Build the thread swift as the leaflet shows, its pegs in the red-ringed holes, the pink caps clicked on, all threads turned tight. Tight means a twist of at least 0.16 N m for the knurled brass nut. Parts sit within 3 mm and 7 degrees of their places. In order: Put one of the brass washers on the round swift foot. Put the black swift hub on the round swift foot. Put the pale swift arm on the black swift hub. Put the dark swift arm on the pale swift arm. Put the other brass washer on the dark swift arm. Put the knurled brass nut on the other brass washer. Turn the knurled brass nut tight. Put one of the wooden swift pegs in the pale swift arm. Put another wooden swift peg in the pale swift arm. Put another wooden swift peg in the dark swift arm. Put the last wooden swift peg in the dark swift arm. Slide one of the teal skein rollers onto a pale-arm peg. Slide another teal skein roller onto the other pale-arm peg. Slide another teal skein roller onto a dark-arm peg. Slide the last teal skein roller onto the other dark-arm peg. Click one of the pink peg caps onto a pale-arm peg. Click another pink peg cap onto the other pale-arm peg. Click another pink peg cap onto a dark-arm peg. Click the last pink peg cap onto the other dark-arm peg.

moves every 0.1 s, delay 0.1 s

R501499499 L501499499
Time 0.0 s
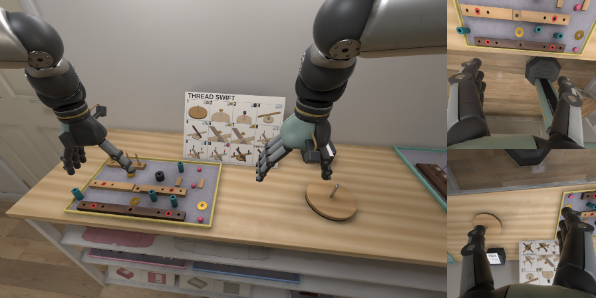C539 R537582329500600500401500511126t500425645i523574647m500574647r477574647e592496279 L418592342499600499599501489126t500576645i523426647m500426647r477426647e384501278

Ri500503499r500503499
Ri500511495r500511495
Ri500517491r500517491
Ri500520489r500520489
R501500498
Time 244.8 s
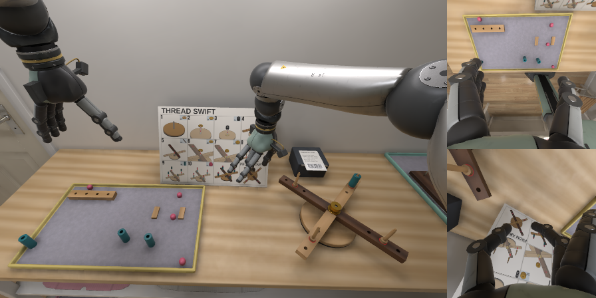C539 R527617370500600500417500445033t500474645i523600631m500525646r477603629e566528308 L418565342500600499599500489126t500576645i523426647m500426647r477426647e394488270

B488512505
B480520509
B472527512
B466533515
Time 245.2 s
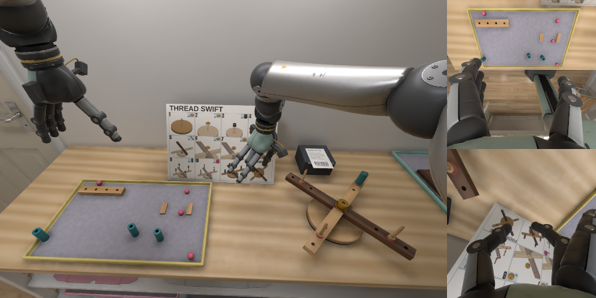C539 R526618369499600500417499445033t500474645i523600631m500525646r477603629e567528308 L418565341499600499599501489126t500576645i523426647m500426647r477426647e394487270

B460539518
B456543520
B454544520
B454544521
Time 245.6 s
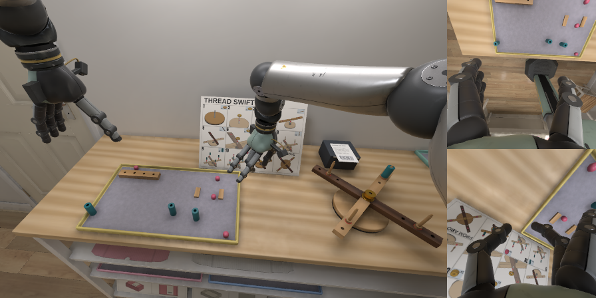C539 R527617370500600500417500445033t500474645i523600631m500525646r477603629e570528309 L418565342499600499599500489126t500576645i523426647m500426647r477426647e397488272

B456543521
B458542520
L503499500 B461538517
B467532515
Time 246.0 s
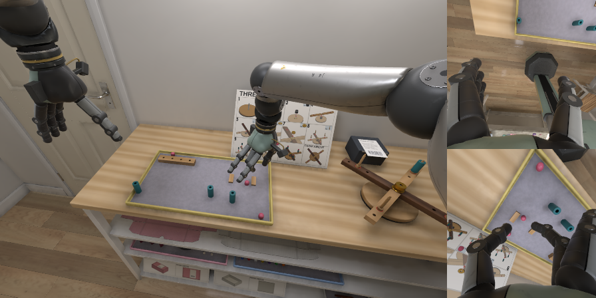C539 R527617370500600500417500445033t500474645i523600631m500525646r477603629e570528310 L418565342500600499599500489126t500576645i523426647m500426647r477426647e397488273

B474526512
B481519509
B489511505
hold
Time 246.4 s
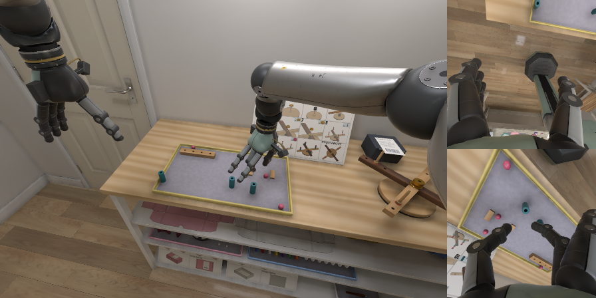C539 R528617371500600500417500445033t500474645i523600631m500525646r477603629e569528309 L419565343500600499599500489126t500576645i523426647m500426647r477426647e397488272

hold
R501511499 B500500500
R497521496500499500500
R495526495
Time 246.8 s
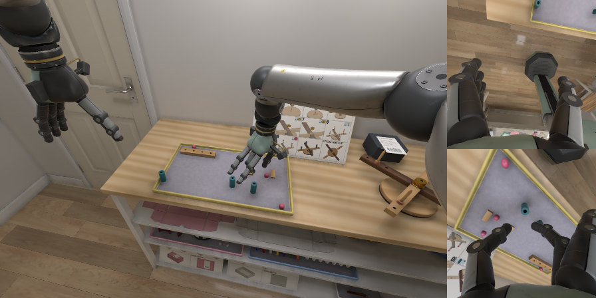C539 R527621370499600500417499445033t500474645i523600631m500525646r477603629e566529308 L418565342499600499599501489126t500576645i523426647m500426647r477426647e394487270

R496526496
R499521498
R501514499
R502506499
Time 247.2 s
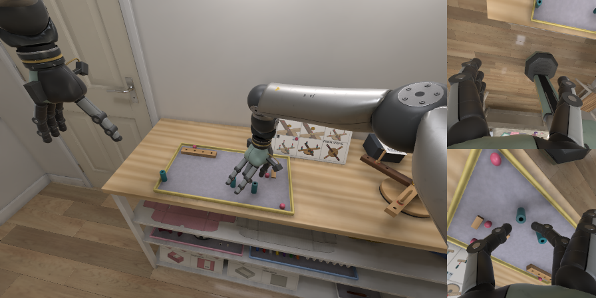C539 R526631370500600500417500444033t500474645i523600631m500525646r477603629e566536310 L418565342500600499599500489126t500576645i523426647m500426647r477426647e394488270

hold
hold
R500499498
R501501499
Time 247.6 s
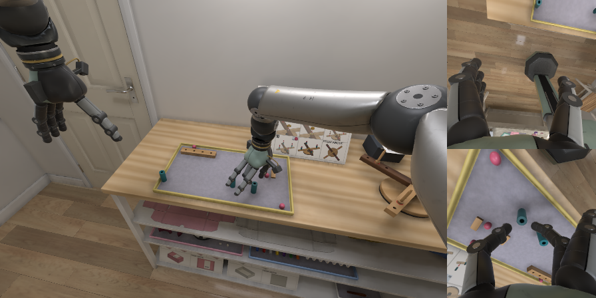C539 R526632370500600500417500444033t500474645i523600631m500525646r477603629e566537310 L418565342500600499599500489126t500576645i523426647m500426647r477426647e394488270

R500507498
R500512497501499500500
R500514498
R501513499500500500500
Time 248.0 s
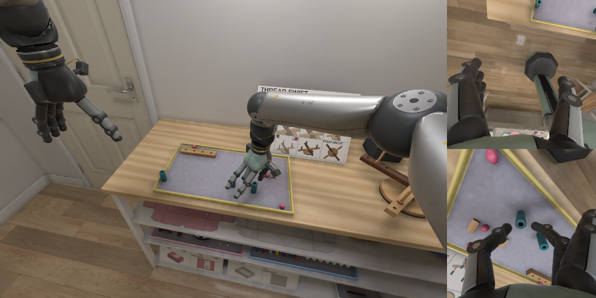C539 R525636369500600500418500443033t500474645i523600631m500525646r477603629e567539311 L418565342500600499599500489126t500576645i523426647m500426647r477426647e394488270

R501511499
R501507498
R501503498
hold
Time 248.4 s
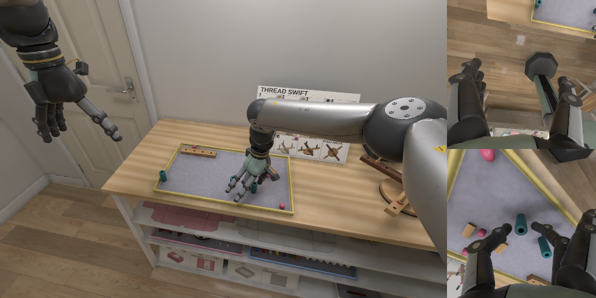C539 R525641369500600500417500444033t500474645i523600631m500525646r477603629e566542311 L418565342500600499599500489126t500576645i523426647m500426647r477426647e394488270

R501499499
hold
Rt500502500i500502498m500499500
R500500499t500505500m500496500
R500501498t500508500m500492500
R501501498t500505500m500491500
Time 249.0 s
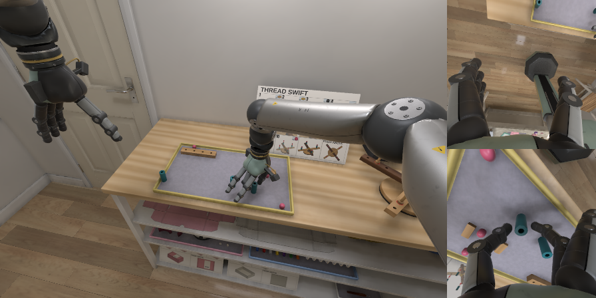C539 R525641369500600500417500444031t500475645i523600632m500524646r477603629e566542311 L418565342500600499599500489126t500576645i523426647m500426647r477426647e394488270

Rt500505500m500496500
Rt500505500m500496500
Rt500505498i500502498m500493497r500498502
Rt500510496i500499501m500484494r500495504
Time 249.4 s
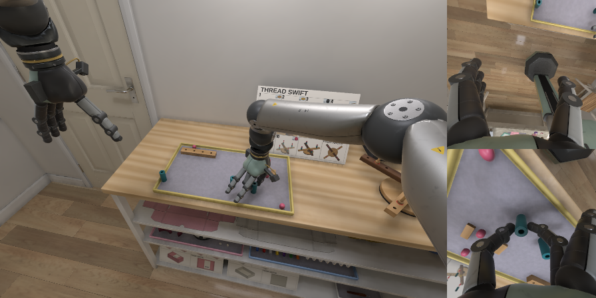C539 R525641369500600500417500444019t500480645i523600632m500517646r477603629e566542311 L418565342500600499599500489126t500576645i523426647m500426647r477426647e394488270

Rt500513494i500496503m500478490r500494505
Ri500494505r500494505
R501497499t500514495i500493505m500479491r500494505
R502490498t500513495i500493505r500494505
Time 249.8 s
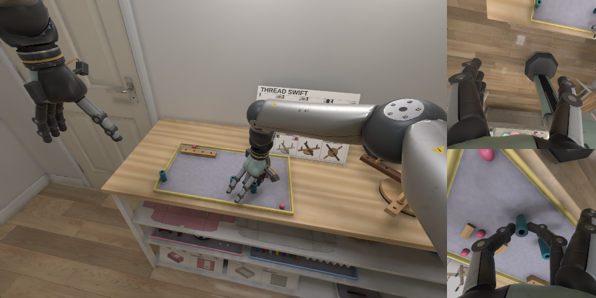C539 R525641369500600500417500444016t500482644i523596635m500516646r477597633e566542311 L418565342500600499599500489126t500576645i523426647m500426647r477426647e394488270

R504484498r500493505
R511484496500501500500i500494503r500493504
R521486494500502500500i500495503r500493504
R535485491500503500500i500495503r500493504e529487492
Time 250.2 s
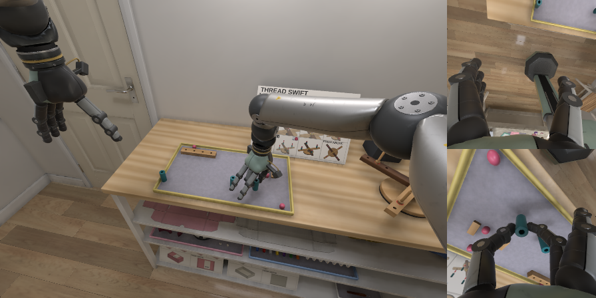C539 R528636369500600500417500444016t500482644i523589640m500516646r477590639e569539310 L418565342500600499599500489126t500576645i523426647m500426647r477426647e394488270

R547483489500504500500i500494503r500493504e538486488
R554482487500505500500i500496502r500493504e542486484
R557481486500505500500
R556480487500505501500i500497501
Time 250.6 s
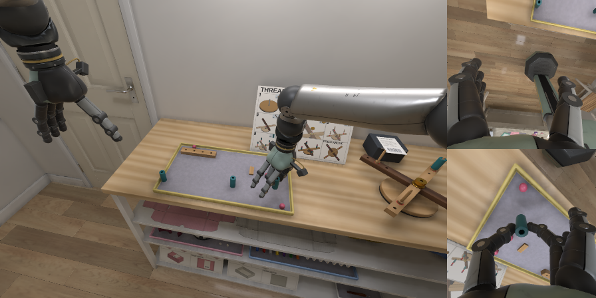C539 R546629365500600501414500449016t500482644i523582643m500516646r477582643e585533305 L418565342500600499599500489126t500576645i523426647m500426647r477426647e394488270

R556480487499505500500
R556481486499505500500
R556480487500505500500i500498501r500499500e529490477
R557481487500505500500e525490477
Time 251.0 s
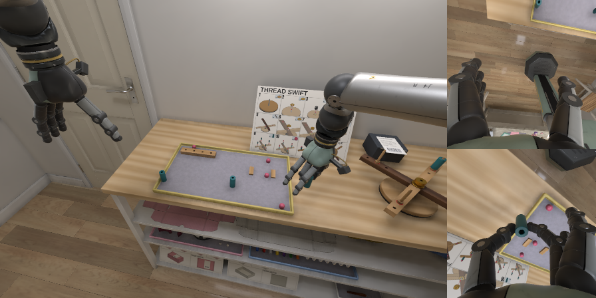C539 R571621360499600501410500456016t500482644i523579645m500516646r477579645e603528294 L418565342500600499599500489126t500576645i523426647m500426647r477426647e394488270

R556481487500505500500
R556481486499505500500
R557480486499505499500
R555480487500505499500
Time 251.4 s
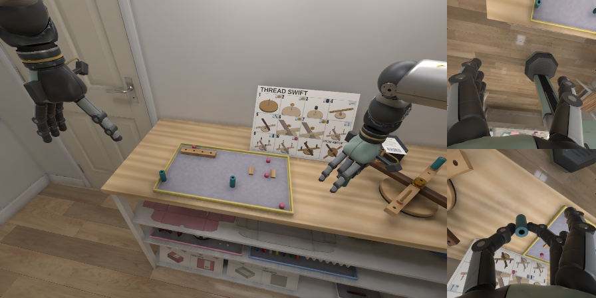C539 R596612354499600500407499463016t500482644i523578645m500516646r477578645e614525283 L418565342499600499599500489126t500576645i523426647m500426647r477426647e394488270

R555480487500505500500
R554481487500505500500e507494488
R552482488500505499500e503494492
R544484490500504499500e501497496
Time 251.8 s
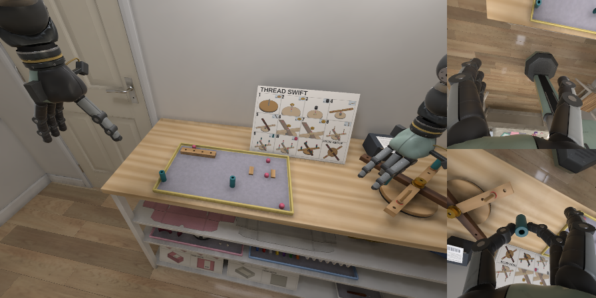C539 R621604349499600500405499470016t500482644i523578645m500516646r477578645e620523275 L418565342499600499599500489126t500576645i523426647m500426647r477426647e394488270

R535487491500503499500e499497500
R524491493500502499500e497497502
R515494496e496498504
R506496498500501500500
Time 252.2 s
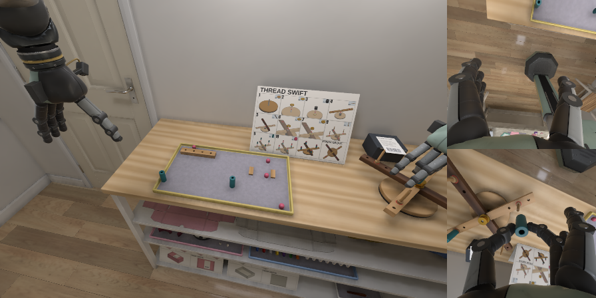C539 R637599346499600501403500474016t500482644i523578645m500516646r477578645e621521273 L418565342499600499599501489126t500576645i523426647m500426647r477426647e394488270

hold
R499499498
R499499498500500499500
hold
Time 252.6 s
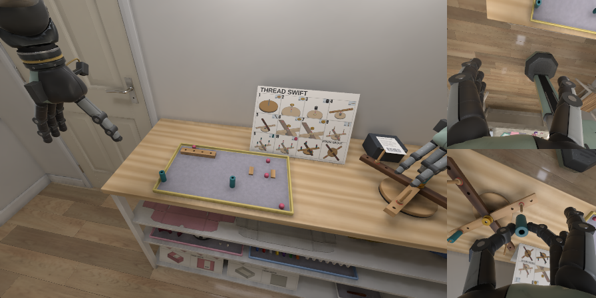C539 R639598345499600500403499475016t500482644i523578645m500516646r477578645e621521273 L418565342499600499599501489126t500576645i523426647m500426647r477426647e394488270

hold
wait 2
R499499500
R498499500
hold
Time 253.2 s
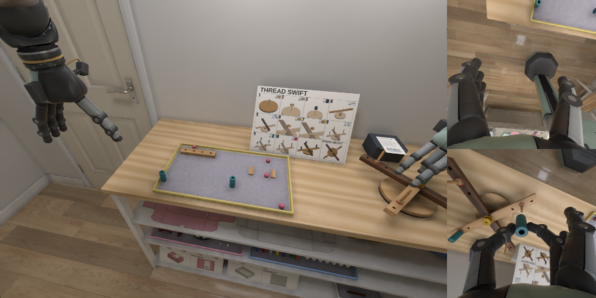C539 R639598346500600500403500475016t500482644i523578645m500516646r477578645e621521274 L418565342499600499599501489126t500576645i523426647m500426647r477426647e394488270

hold
hold
R499507499500500501500
R499515499500500502500
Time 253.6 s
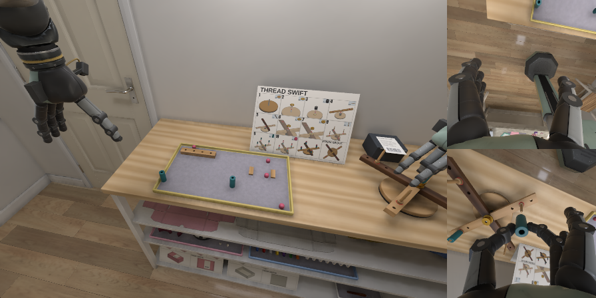C539 R639599346500600500403500475016t500482644i523578645m500516646r477578645e621521274 L418565342499600499599501489126t500576645i523426647m500426647r477426647e394488270

R500518499499500502500
R500515499499500502500
R500511500
R499507499
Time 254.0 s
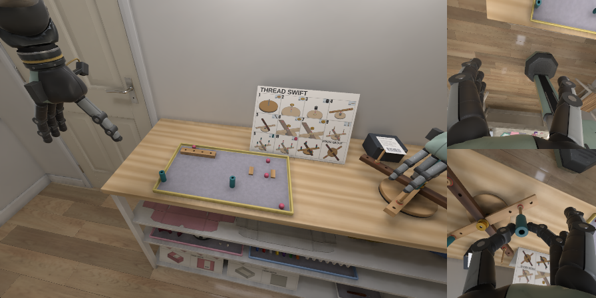C539 R639606346497600499403497475016t500482644i523578645m500516646r477578645e621524275 L418565342499600499599501489126t500576645i523426647m500426647r477426647e393488270

R499503498
hold
hold
hold
R499500499501500500500
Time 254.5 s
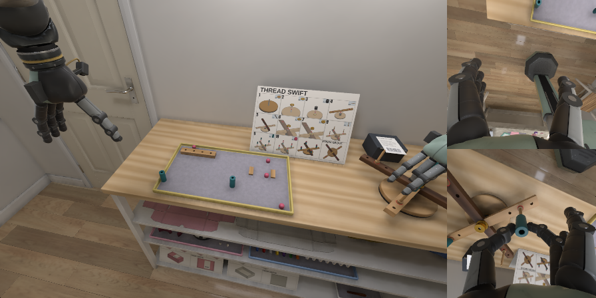C539 R639608346497600499403497475016t500482644i523578645m500516646r477578645e622526275 L418565342499600499599501489126t500576645i523426647m500426647r477426647e394488270

R499501499
R499504498
R499508498
R499508499
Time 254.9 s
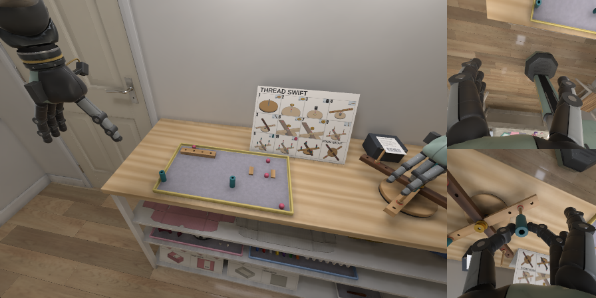C539 R639609346497600500403497475016t500482644i523578645m500516646r477578645e623526274 L418565342499600499599501489126t500576645i523426647m500426647r477426647e394488270

R499506499
R499503499
hold
hold
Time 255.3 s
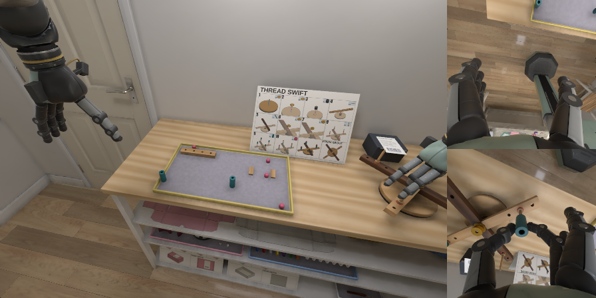C539 R638612346497600500403497475016t500482644i523578645m500516646r477578645e623528274 L418565342499600499599501489126t500576645i523426647m500426647r477426647e394488270

R499508499
R499517499
R500519498
R500516499
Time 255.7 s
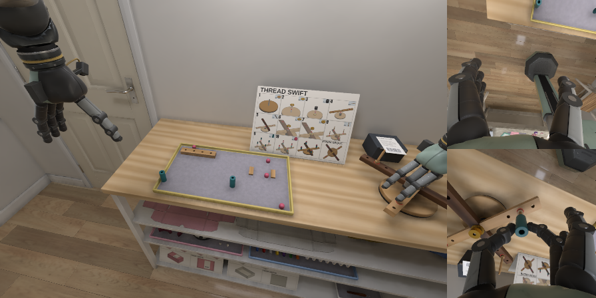C539 R639616346497600500403497475016t500482644i523578645m500516646r477578645e624530275 L418565342499600499599501489126t500576645i523426647m500426647r477426647e394488270

R499512499
R499506499
R499502498
hold
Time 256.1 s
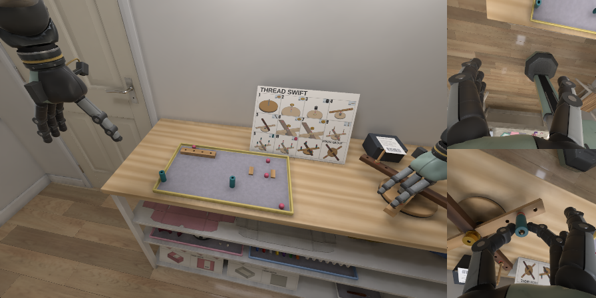C539 R638622346497600500403497475016t500482644i523578645m500516646r477578645e625532275 L418565342499600499599501489126t500576645i523426647m500426647r477426647e393488270

hold
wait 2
R500500499t500510497m500484494r500499500
R500501499t500503499m500494498r500499500
Rt500499500m500501500r500501500
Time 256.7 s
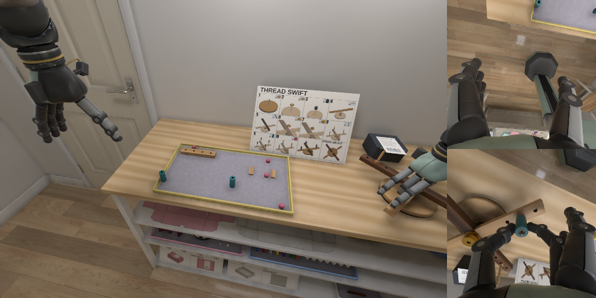C539 R639622346497600500403497475016t500482644i523578645m500516646r477578645e625533275 L418565342499600499599501489126t500576645i523426647m500426647r477426647e394488270

Rr500501500
Rt500499500
R499497499t500499500m500500499
R498486499t500497500m500502500
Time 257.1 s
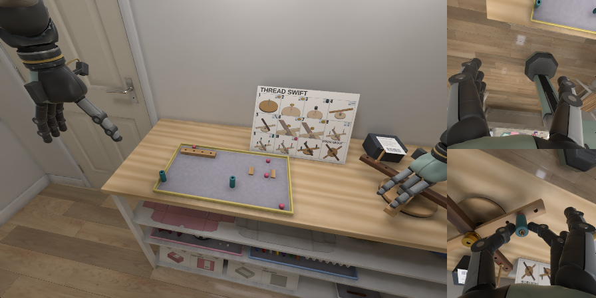C539 R639623346497600500403497475020t500481644i523578645m500518646r477579645e625533275 L418565342499600499599501489126t500576645i523426647m500426647r477426647e394488270

R496473499t500493500i500508496m500506500r500508496
R486467499i500514492m500507500r500514492e494483499
R474470499500499500500i500517490m500505500r500519488e494482498
R462482499500498499500t500498500i500513491r500513491e495487499
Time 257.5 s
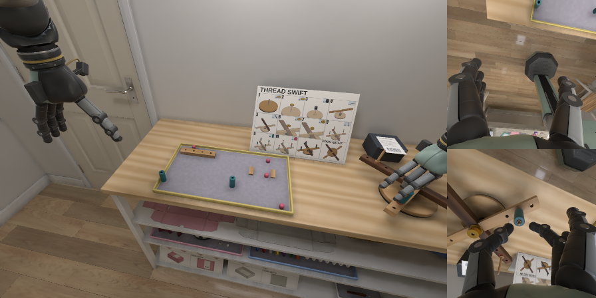C539 R636613346497600500403497475028t500476645i523583642m500522646r477584642e624528273 L418565342499600499599501489126t500576645i523426647m500426647r477426647e393488270

R453495500500497499500i500512492r500511492
R446503500500497500500i500509493r500507494
R441507500500497500500
R438508500500496500500
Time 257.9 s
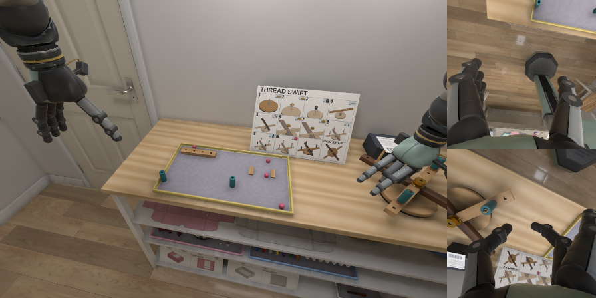C539 R616609346498600501404498472033t500474645i523599632m500524646r477601631e623524273 L418565342499600499599501489126t500576645i523426647m500426647r477426647e394488270

R437506500500496500500e485498518
R438506500500496500500i500501499r500502498e481496521
R437506500500496500500
R439507500500497500500r500505496
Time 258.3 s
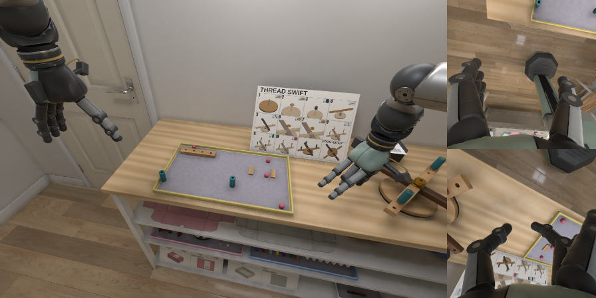C539 R589613347499600500406499466033t500474645i523602630m500524646r477598633e618524279 L418565342499600499599501489126t500576645i523426647m500426647r477426647e394488270

R442507500500497500500
R450506500500497500500
R460504500500498500500e476499518
R472502499500498500500r500502498
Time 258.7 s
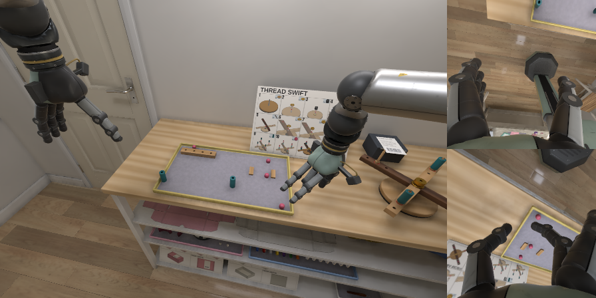C539 R564616347500600500408500462033t500474645i523603629m500524646r477601631e607524290 L418565342499600499599501489126t500576645i523426647m500426647r477426647e394488270

R483501499
R493500499
R499500499r500502498
hold
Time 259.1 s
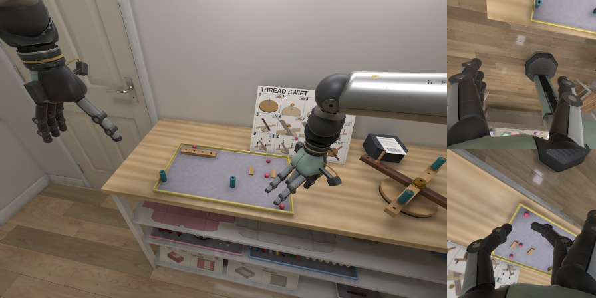C539 R555617347500600500408500460033t500474645i523603629m500524646r477601631e602524293 L418565342499600499599500489126t500576645i523426647m500426647r477426647e394488270

Rr500503497
hold
hold
R501499499
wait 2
R501499498
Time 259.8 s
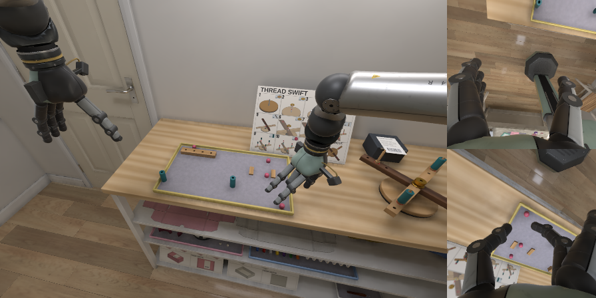C539 R555617347500600500408500460033t500474645i523603629m500524646r477601631e602524293 L418565342499600499599500489126t500576645i523426647m500426647r477426647e394488270

hold
R501499499
B503498503
B512492511
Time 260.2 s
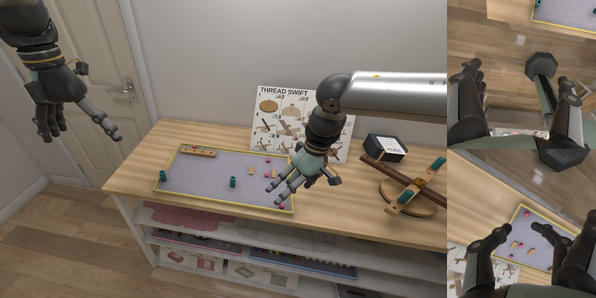C539 R555617347500600500408500460033t500474645i523603629m500524646r477601631e602524293 L418565342499600499599500489126t500576645i523426647m500426647r477426647e394488270

B525484521
B536477531
B542472537
B544471538
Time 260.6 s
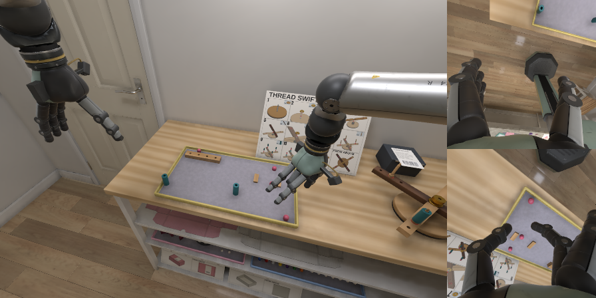C539 R556617348500600500408500460033t500474645i523603629m500524646r477601631e602524291 L419565343500600499599500489126t500576645i523426647m500426647r477426647e394488271

B541473535
B533479529
B523486521
B510494510
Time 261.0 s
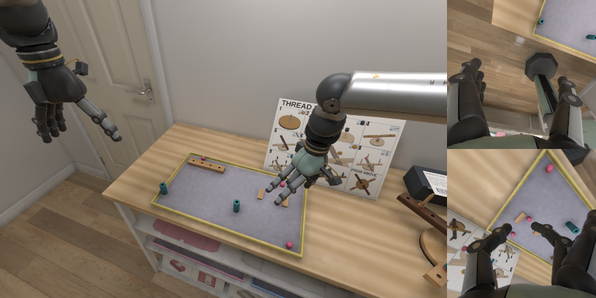C539 R555618346499600500408499460033t500474645i523603629m500524646r477601631e601524290 L418565341499600499599501489126t500576645i523426647m500426647r477426647e392487268

hold
hold
hold
hold
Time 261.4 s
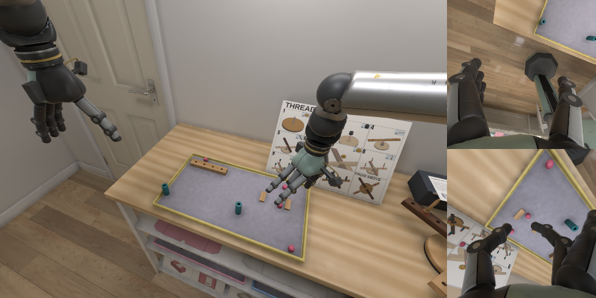C539 R555617347500600500408500460033t500474645i523603629m500524646r477601631e603524293 L418565342500600500599500489126t500576645i523426647m500426647r477426647e394488270

hold
hold
hold
hold
